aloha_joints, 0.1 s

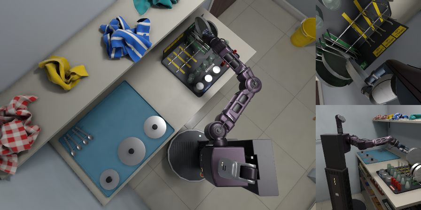R joints 90 136 -85 88 56 -50 -71, 21 -778 268, -39 -88 -27, 79 -16 -60, 0, tips 15 38 102, 18 46 106, 3 45 105, -10 47 103, -23 51 91. Torso joints 712. Base. Camera 360 -102 1290, -1 -21 -98, -100 1 0
[1.577, 2.370, -1.485, 1.533, 0.984, -0.864, -1.233, 0.00, 0.015, 0.038, 0.102, 0.018, 0.046, 0.106, 0.003, 0.045, 0.105, -0.010, 0.047, 0.103, -0.023, 0.051, 0.091, 0.712, 0.000, 0.000, 0.000]

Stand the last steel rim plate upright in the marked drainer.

[1.637, 2.377, -1.600, 1.539, 0.905, -0.800, -1.174, 0.00, 0.018, 0.067, 0.082, 0.015, 0.020, 0.091, 0.004, 0.035, 0.100, -0.010, 0.043, 0.101, -0.023, 0.051, 0.091, 0.712, 0.000, 0.000, 0.000]
